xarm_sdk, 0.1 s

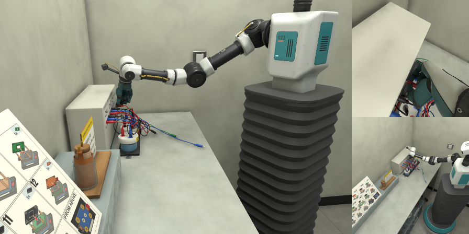R 537 -569 147, 38 17 -91, -46 -82 -34, 0, tips 18 36 106, 18 56 108, 7 45 62, -11 43 56, -22 42 51. Base. Camera 1017 562 512, -56 -76 -33, -80 59 0
arm.set_servo_cartesian([536.7, -569.0, 147.1, -159.3, -13.6, -34.5])
arm.set_gripper_position(0)
arm.move_thumb(17.6, 35.8, 106.4)
arm.move_index(18.5, 55.7, 108.4)
arm.move_middle(6.5, 45.4, 62.0)
arm.move_ring(-10.8, 43.5, 55.5)
arm.move_little(-22.2, 41.6, 50.5)
base.move(0.0, 0.0, 0.0)

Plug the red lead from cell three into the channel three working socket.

arm.set_servo_cartesian([538.1, -570.3, 148.0, -159.3, -13.6, -34.5])
arm.move_thumb(19.5, 48.5, 99.4)
arm.move_index(21.7, 43.8, 100.6)
arm.move_middle(6.5, 45.4, 62.2)
arm.move_ring(-10.9, 43.6, 55.3)
arm.move_little(-21.6, 41.5, 50.6)
base.move(-0.1, 0.0, 0.0)
